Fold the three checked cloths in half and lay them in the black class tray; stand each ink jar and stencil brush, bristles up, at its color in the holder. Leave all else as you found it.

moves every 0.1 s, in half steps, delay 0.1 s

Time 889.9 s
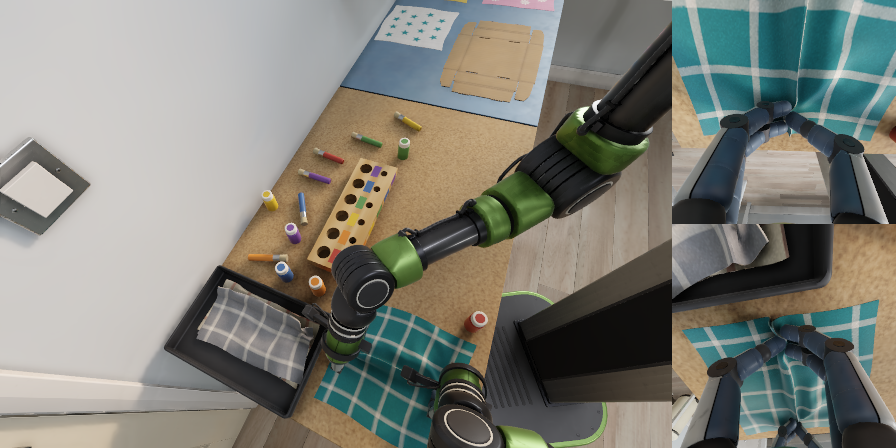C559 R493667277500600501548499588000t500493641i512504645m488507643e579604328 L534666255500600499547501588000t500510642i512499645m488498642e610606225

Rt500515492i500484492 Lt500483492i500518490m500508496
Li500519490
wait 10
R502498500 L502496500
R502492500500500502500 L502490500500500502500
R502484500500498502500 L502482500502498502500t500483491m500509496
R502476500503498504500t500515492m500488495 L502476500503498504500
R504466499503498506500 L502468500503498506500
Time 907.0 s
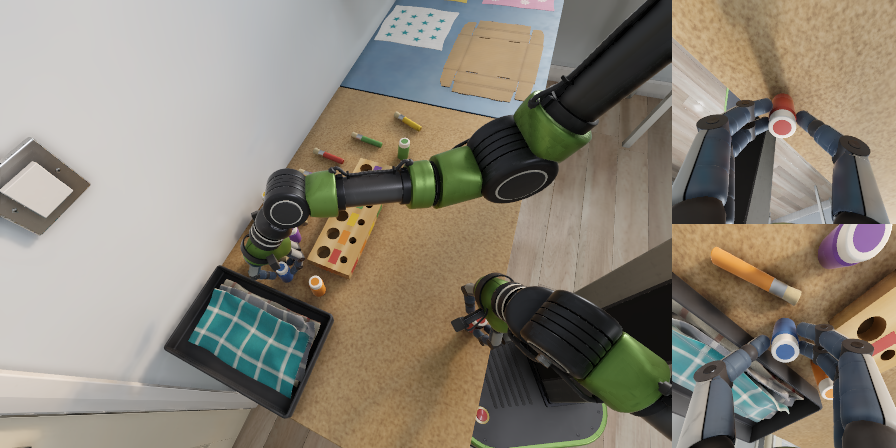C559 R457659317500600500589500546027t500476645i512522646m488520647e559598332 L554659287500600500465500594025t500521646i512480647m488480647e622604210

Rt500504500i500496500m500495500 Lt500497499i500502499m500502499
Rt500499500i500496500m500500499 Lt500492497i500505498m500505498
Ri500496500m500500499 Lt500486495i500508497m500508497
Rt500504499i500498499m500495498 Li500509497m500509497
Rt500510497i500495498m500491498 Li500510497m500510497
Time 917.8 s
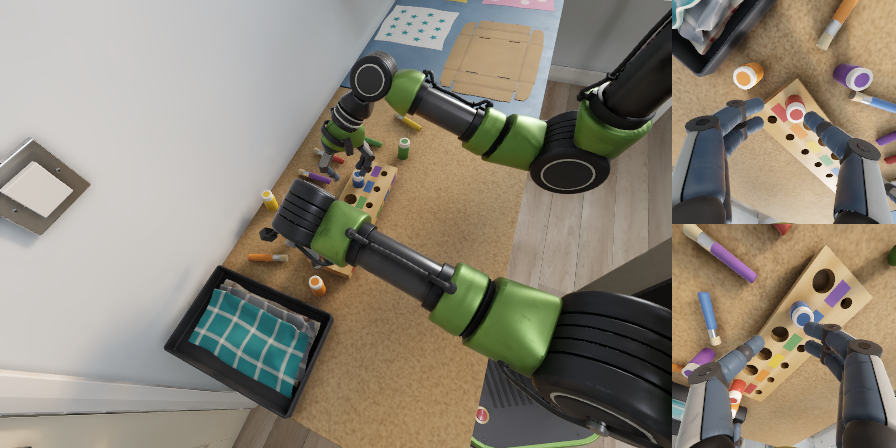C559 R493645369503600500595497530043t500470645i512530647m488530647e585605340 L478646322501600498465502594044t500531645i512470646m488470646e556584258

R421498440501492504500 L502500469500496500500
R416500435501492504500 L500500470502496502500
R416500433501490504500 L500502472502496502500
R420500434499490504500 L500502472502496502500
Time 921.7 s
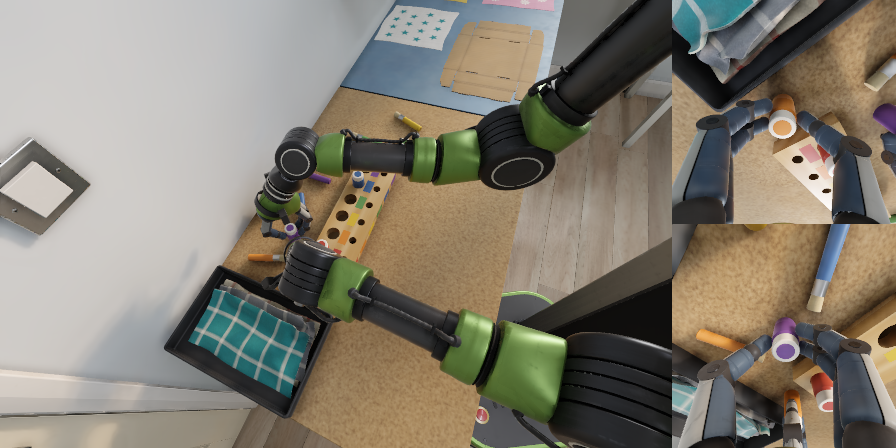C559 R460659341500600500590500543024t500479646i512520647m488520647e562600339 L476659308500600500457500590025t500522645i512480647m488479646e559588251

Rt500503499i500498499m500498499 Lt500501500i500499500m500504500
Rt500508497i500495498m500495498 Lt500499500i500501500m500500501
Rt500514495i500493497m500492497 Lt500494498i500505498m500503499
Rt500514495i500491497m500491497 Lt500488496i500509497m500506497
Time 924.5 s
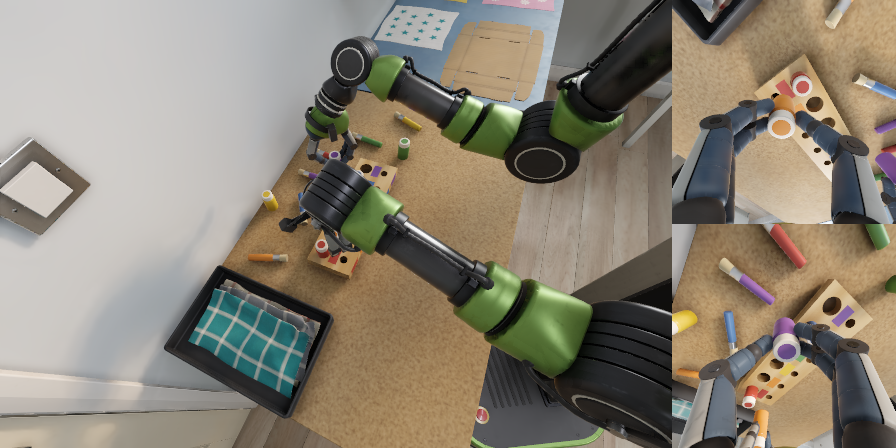C559 R491642381502600500596498529021t500481645i512519646m488519647e580604344 L487642328500600497459502591022t500520645i512481647m488480646e563587260

R567510549502512500500t500511496m500489496 L500506559
R557510537502510498500 L497508549502498502500
R545514518 L494512533i500509497m500508497
R533516504 L493518521
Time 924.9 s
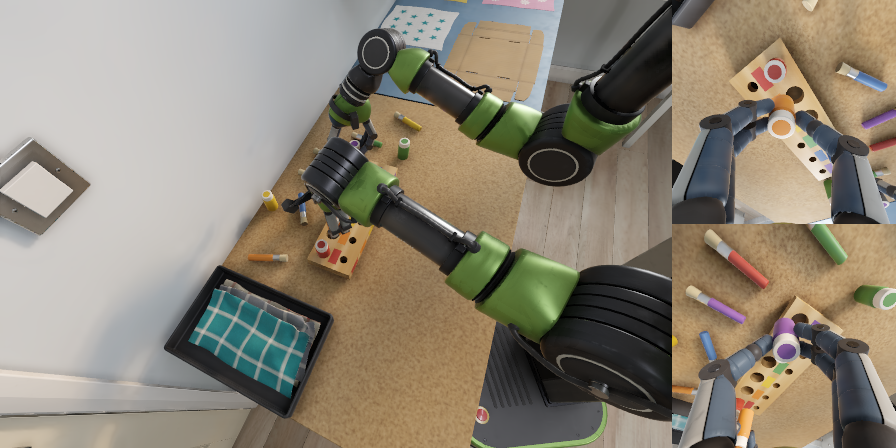C559 R501645388503600501597497524021t500481645i512519646m488519646e586605343 L486644337500600498458502591022t500520645i512481647m488480646e560582266

R525522495 L494522513500498500500
R521526491 L495528509t500491497m500507498
R515526492 L495528507
R513522494 L497526505
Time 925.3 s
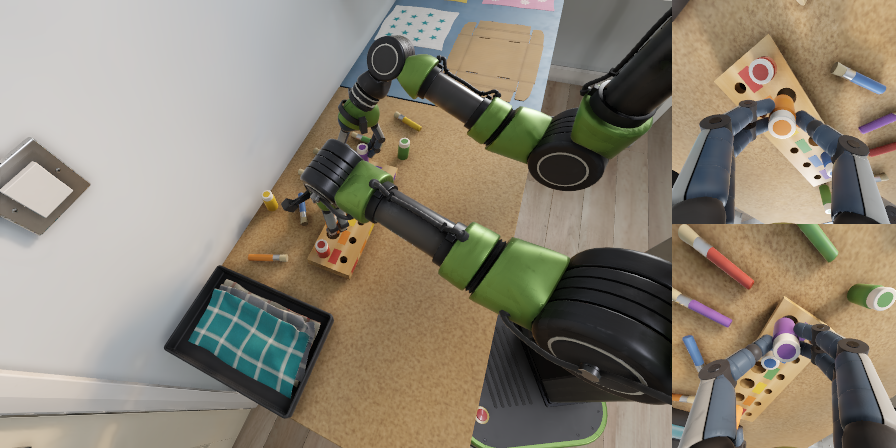C559 R504648388503600501597497523021t500481645i512519646m488519646e588606341 L485648340500600498457502590022t500520645i512482647m488481646e558580268

R509518495 L498520502
R508512497 L500514500
L500508498
L502502498
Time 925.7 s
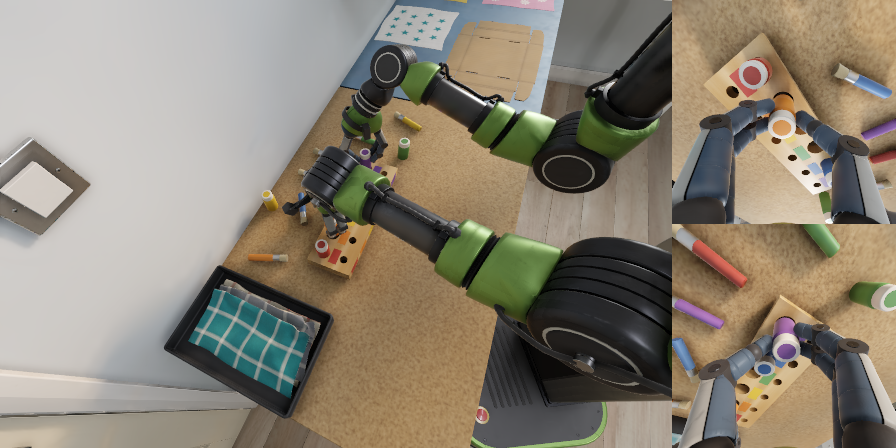C559 R506652387503600501597497523021t500481645i512519646m488519646e590606339 L484652340500600498457502590022t500520645i512482647m488481646e556577270

R502498498
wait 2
R502500498 L502500498
L502502498
R502502498 L502502498
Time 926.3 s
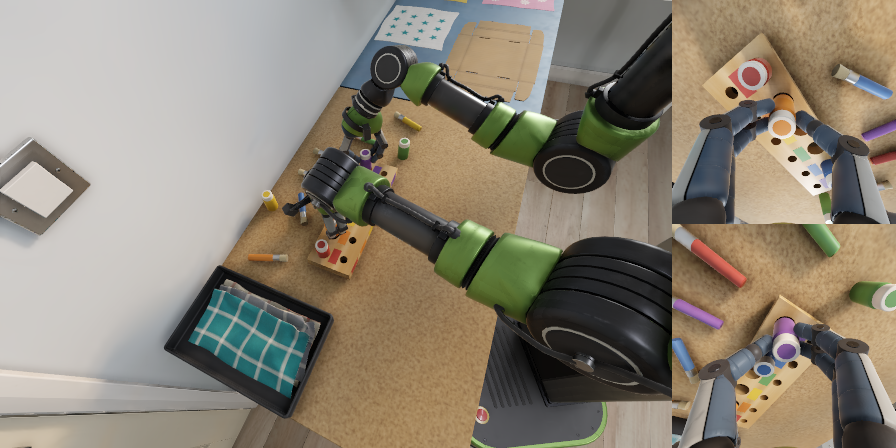C559 R506652387503600501597497523021t500481645i512519646m488519646e590606339 L484652340500600498457502590022t500520645i512482647m488481646e556577270

R502502498500500502500 L502502498
hold
R504502497 L502502498
R504502499 L502502498
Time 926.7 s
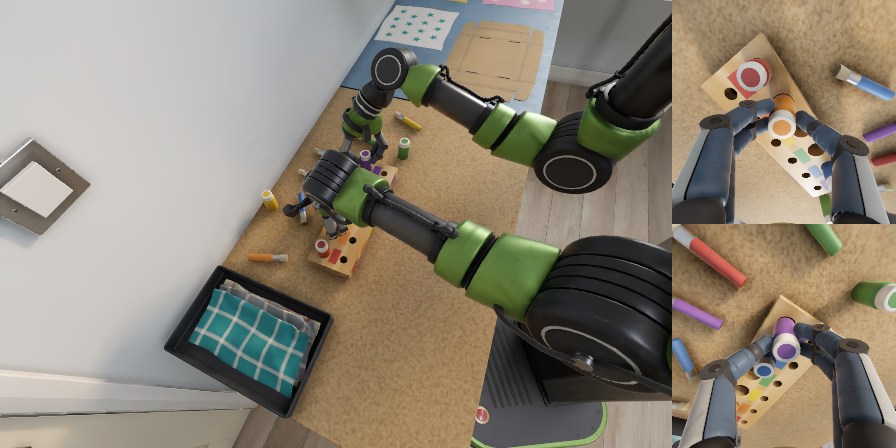C559 R505653387502600501597497523021t500481645i512519646m488519646e591606339 L484653340500600498457502590022t500520645i512482647m488481646e556577270

R502504500 L502504498
hold
R502500498
hold
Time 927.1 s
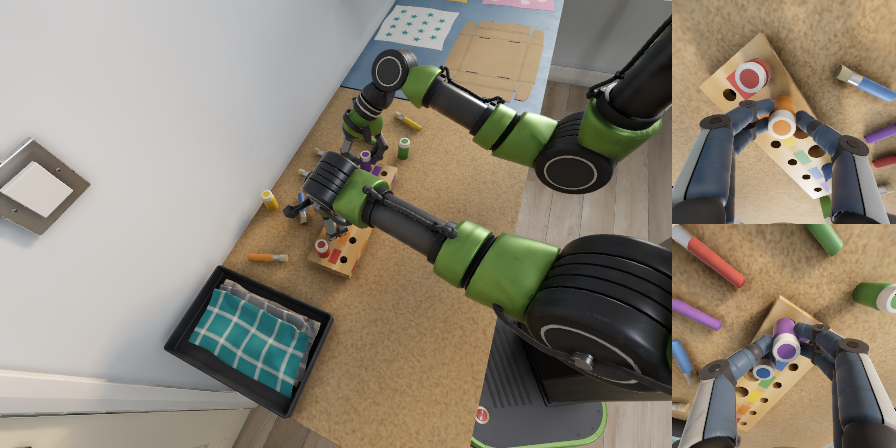C559 R506653387502600501597498523021t500481645i512519646m488519646e591606339 L484654340500600498457502590022t500520645i512482647m488481646e555577270

hold
R502502498 L504500497
R502506498 L504504497
R502508500t500510497i500489496 L504508497
R502510500 L502510500
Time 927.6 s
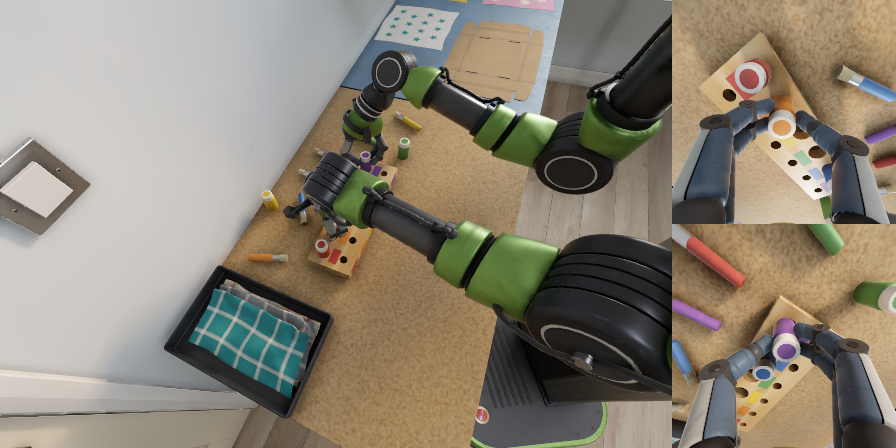C559 R506654387502600501597498523021t500481645i512519646m488519646e591606339 L484654340500600498457502590022t500520645i512482647m488481646e555577270

R502510500 L502510500
R502510498 L502510498
R502508498 L504508497
R502506498 L504506497
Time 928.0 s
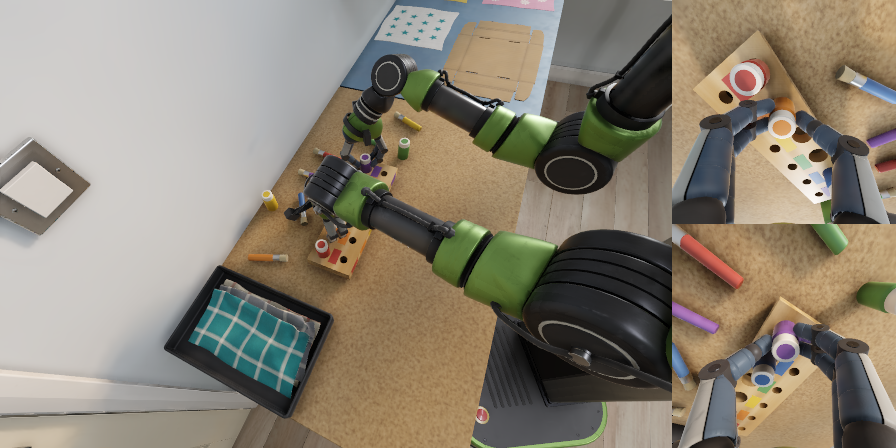C559 R505656387502600501597498523021t500480645i512518646m488518646e591606339 L484656340500600497457502590022t500520645i512482647m488481646e555576271

hold
R502502498 L502502498
hold
hold
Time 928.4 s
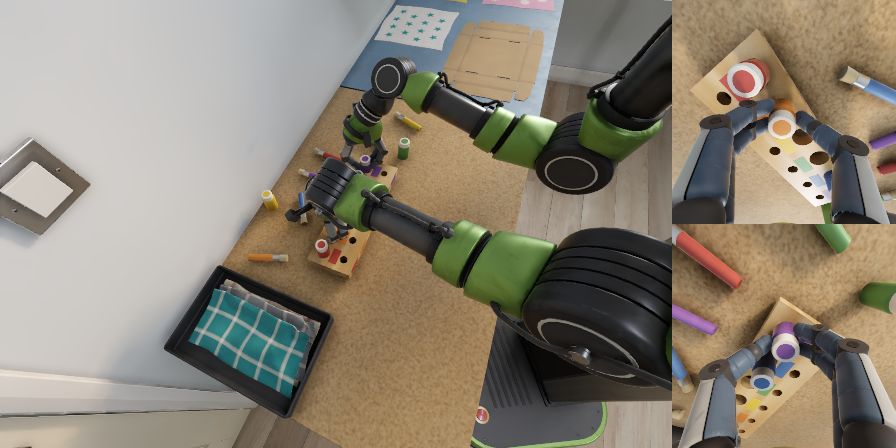C559 R505657387502600501597498523021t500480645i512518646m488518646e591606339 L484657340500600498457502590022t500520645i512482647m488481646e554575271

hold
Rt500508498i500493498m500493498 Lt500493498i500506498m500506498
Rt500503499i500497499m500497499 Lt500498499i500502499m500502499
Rt500499500i500501500m500501500 Lt500501500i500499500m500499500
Rt500498500i500502500m500502500 Lt500502500i500498500m500498500
Rt500497500i500503500m500503500 Lt500503500i500497500m500497500
Rt500496500i500504500m500504500 Lt500504500i500496500m500496500
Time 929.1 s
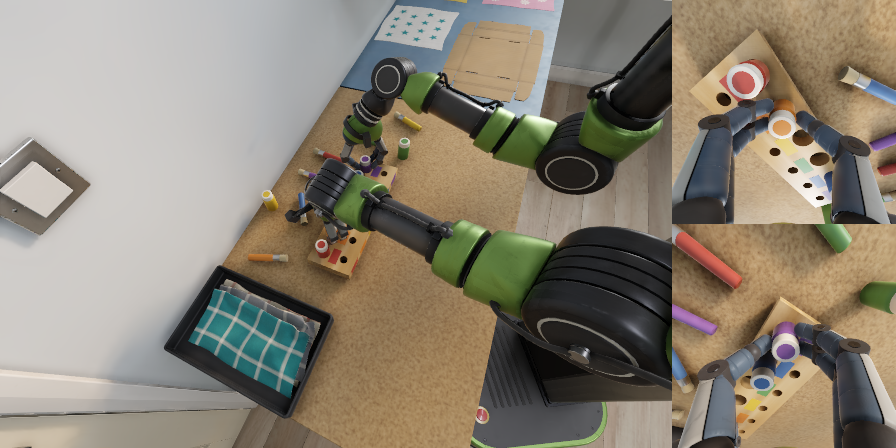C559 R505657387502600501597498523025t500478645i512520646m488520647e591606339 L484657340500600498457502590025t500522645i512480647m488479646e554575271

Rt500491500i500510500m500510500
Rm500508500 Li500497500m500498500
Ri500506500 Li500498500
Lt500501500
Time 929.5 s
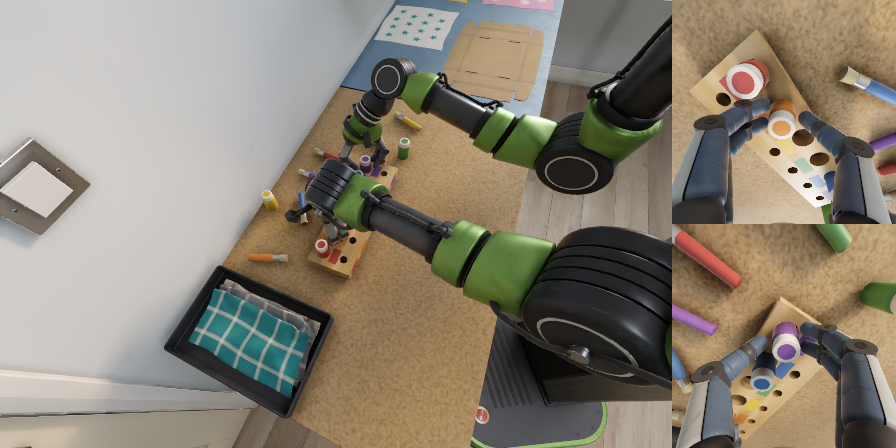C559 R505658387502600501597498523041t500470645i512529646m488528647e591606339 L484657340500600498457502590032t500525645i512476647m488476646e554575271

Li500499500
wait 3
R502496500 L504496497
R504490499 L504492497
R504484499 L504486499
R504476497 L502476500
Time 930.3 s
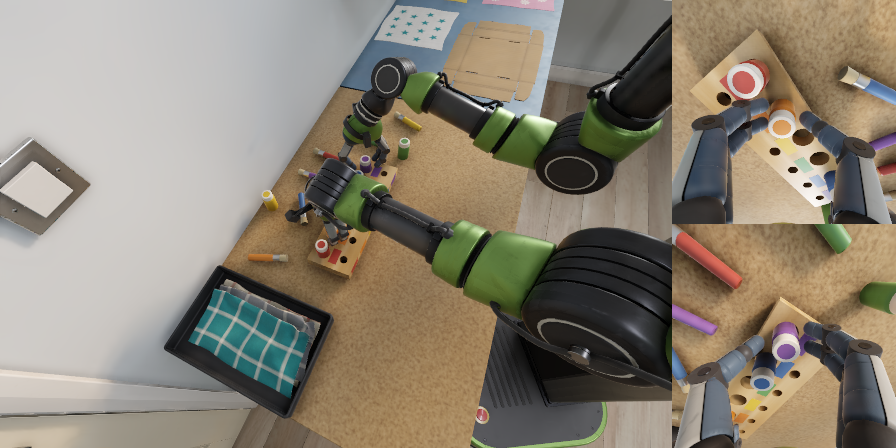C559 R506657387502600501597498523043t500469645i512530646m488530647e591606339 L484657340500600498457502590034t500526645i512475647m488476646e555576271

R502468498 L502468500
R502460500 L504460497
R504460499 L505454495
R511460505 L511452490
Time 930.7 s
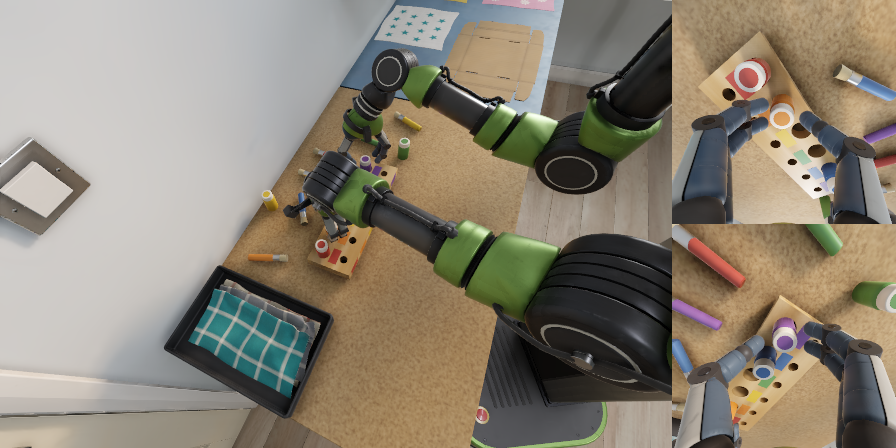C559 R506652387502600501597498523043t500469645i512530646m488530647e591606339 L484652340500600498457502590034t500526645i512475647m488476646e556578269

R519466509 L516454484
R526474515 L521460477
R531486518500502500500 L526468468
R535494519500504500500 L526474452
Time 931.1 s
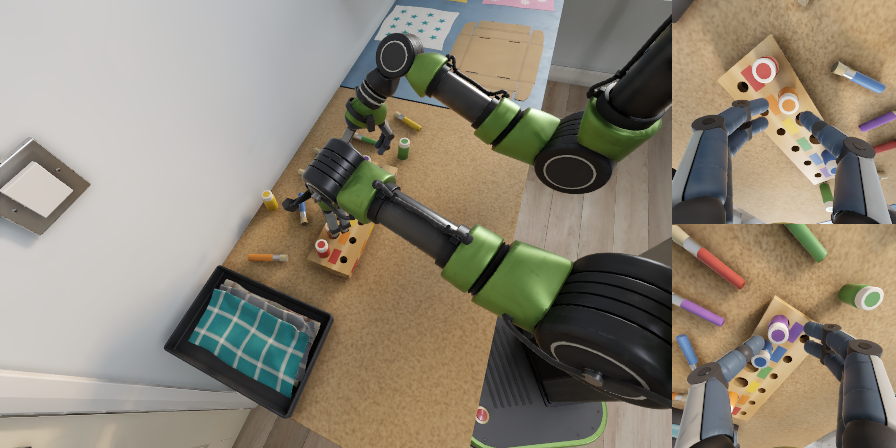C559 R509646389502600501597498523043t500469645i512530646m488530647e591606339 L487644338499600498457502590034t500526645i512475647m488476646e561583266

R541498521500508500500 L526480436
R545498522500512502500 L525484418502498500500
R547498522500514502500 L524486406
R550500524498514502500 L524486392502496500500
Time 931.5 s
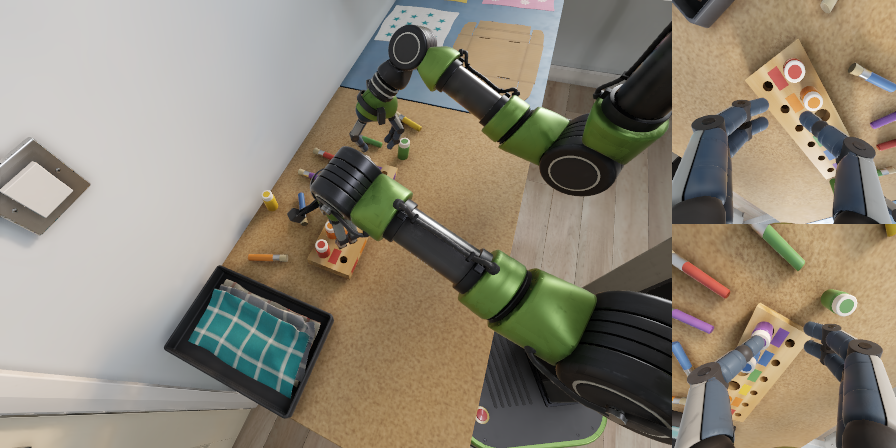C559 R515646393501600501598498518043t500469645i512530646m488530647e594606337 L491641327499600499456501590034t500526645i512475647m488476646e567592256

R550502524498516502500 L523488384502496500500
R548502524500516502500 L524490378
R545502520500516502500 L524492376500496500500
R541502517500514502500 L524494378500496500500
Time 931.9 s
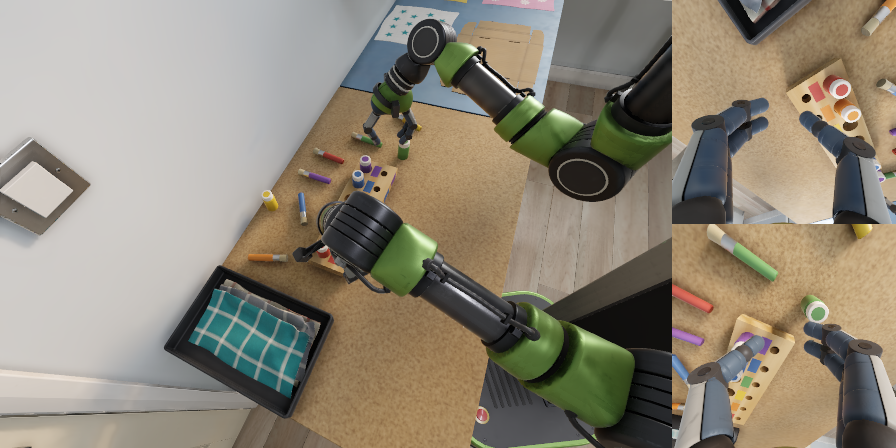C559 R523647397500600500600500509043t500469645i512530646m488530647e597606334 L494639307499600500455500589034t500526645i512475647m488476646e576599244

R534502516500512500500 L524496382500496498500
R528502512500510500500 L525498386500496498500
R522504511 L525500390500496498500
R519506509502506500500 L524502396500496500500
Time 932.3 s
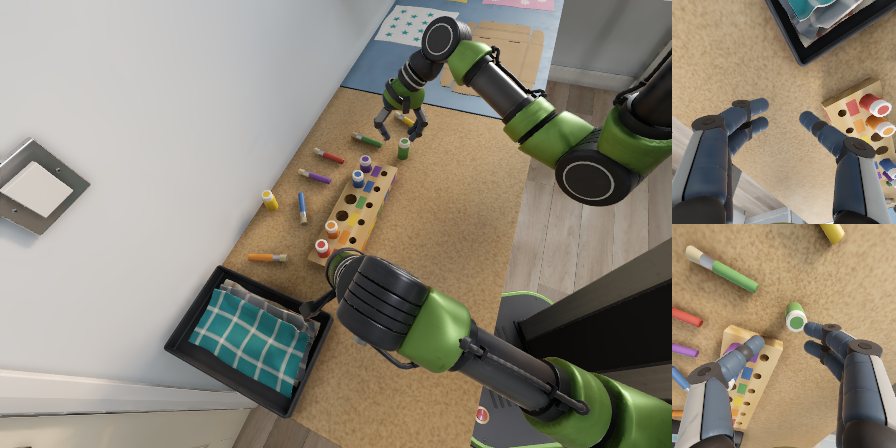C559 R529647400500600499600501502043t500469645i512530646m488530647e598606333 L498639289500600500453499588034t500526645i512475647m488476646e582602237

R515506508 L523504404500496500500
R513506504 L519504417498496500500
R508504503500502500500 L517504429
R506504501 L513504446
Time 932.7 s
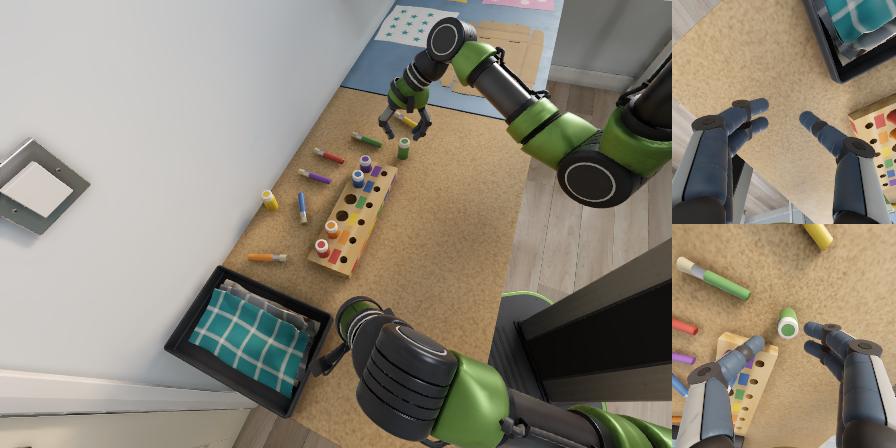C559 R531649401500600500600500500043t500469645i512530646m488530647e598606332 L502639271500600501450499587034t500526645i512475647m488476646e591605230

R504502501 L511502460500498500500
hold
hold
hold
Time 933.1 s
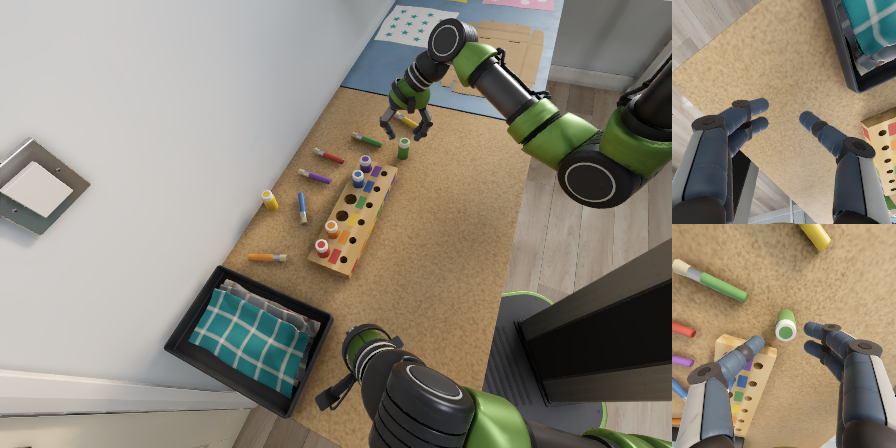C559 R532649402500600500600500499043t500469645i512530646m488530647e598606332 L503640264500600501449499586034t500526645i512475647m488476646e594605229

L502500498
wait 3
R502506498
R502516498
R502526498
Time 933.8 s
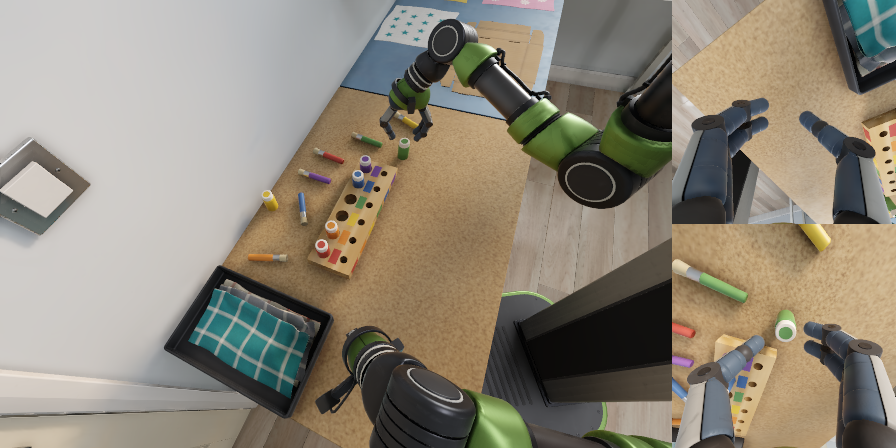C559 R532650402500600500600500499043t500469645i512530646m488530647e599606331 L503640264500600500449500586034t500526645i512475647m488476646e594605229

R502530498
R502532498
R504532497500502500500
R504530497
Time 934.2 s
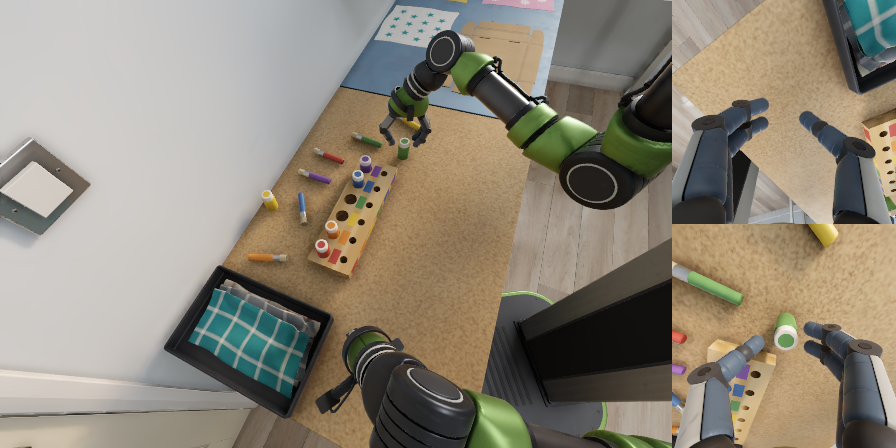C559 R532656401500600500600500499043t500469645i512530646m488530647e599606331 L503640264500600500449500586034t500526645i512475647m488476646e594605229

R502524498
R502514500
hold
hold
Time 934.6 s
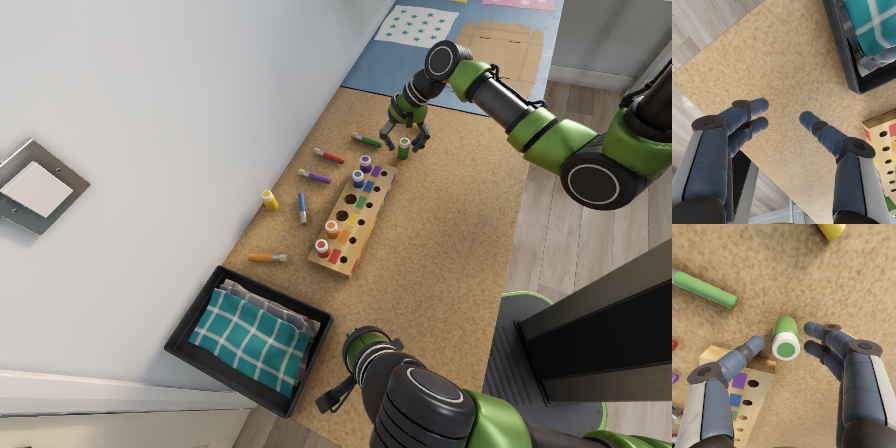C559 R532659401500600500600500498043t500469645i512530646m488530647e599606331 L503640264500600500449500586034t500526645i512475647m488476646e594605229

hold
Rt500504500i500496500m500496500
Ri500495500m500495500
Rt500504500
Rt500504500i500495500m500495500
Rt500504500i500495500m500495500
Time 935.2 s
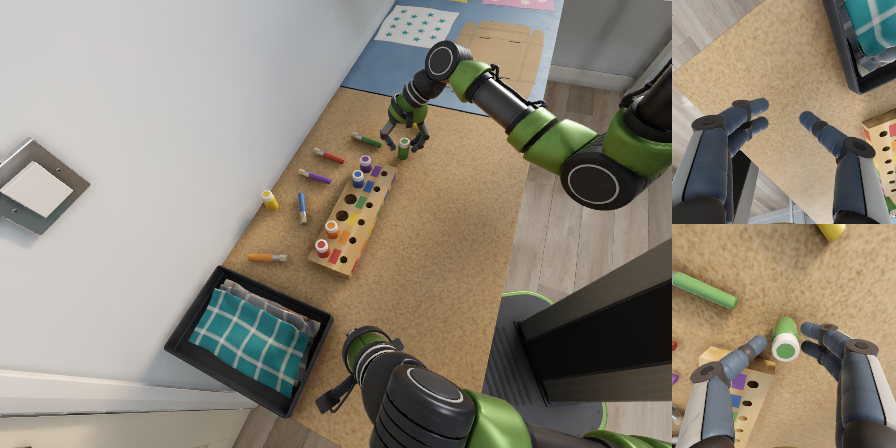C559 R532659402500600500600500498035t500473645i512525646m488525647e599606331 L503640264500600500449500586034t500526645i512475647m488476646e594605229

Rt500504500m500495500
Rt500504500i500495500m500495500
Rt500504500i500495500m500495500
Rt500504500m500495500
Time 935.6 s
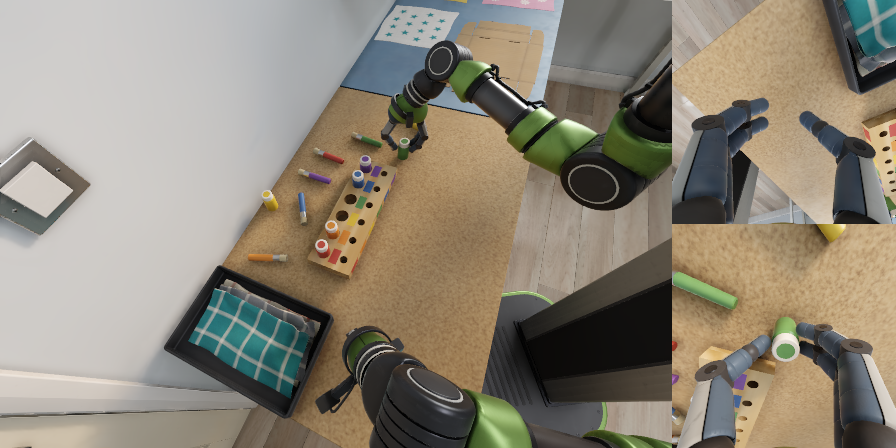C559 R532659402500600500600500498025t500477645i512520646m488520647e599606331 L503640264500600500449500586034t500526645i512475647m488476646e594605229

Rt500499500i500501500m500498500
Rt500504499i500497499m500497499
Rt500509497i500493498m500494498
hold
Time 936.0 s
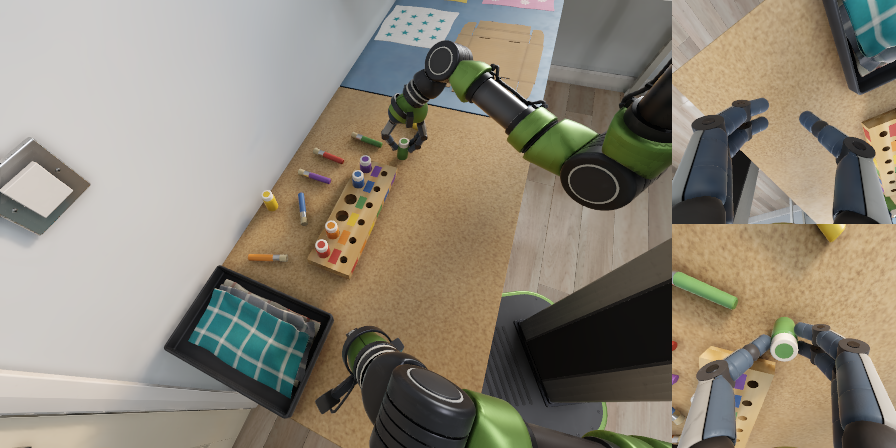C559 R532659401500600500600500498024t500478645i512519647m488518647e599606331 L503640264500600500449500586034t500526645i512475647m488476646e594605229

Rt500509497i500493498m500493498
hold
Ri500493498
Rt500509497m500492497
hold
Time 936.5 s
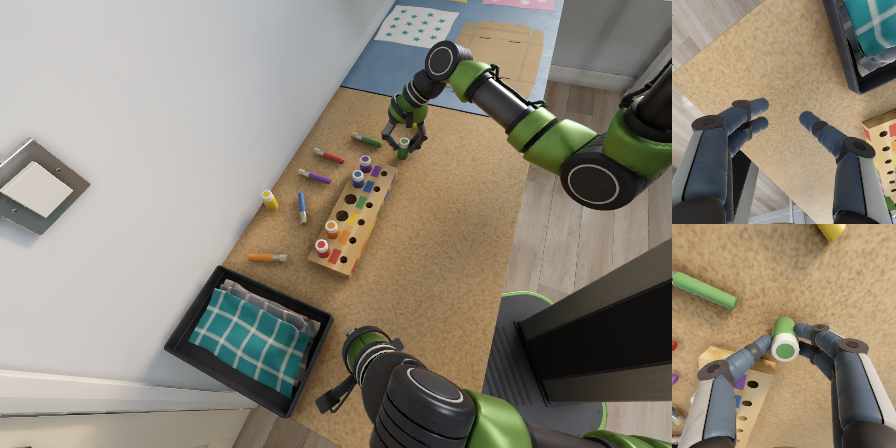C559 R532659401500600500600500498022t500479645i512518647m488518647e599606331 L503640264500600500449500586034t500526645i512475647m488476646e594605229

Ri500492497
R502494498
R502484498
R502472498t500510497i500492498
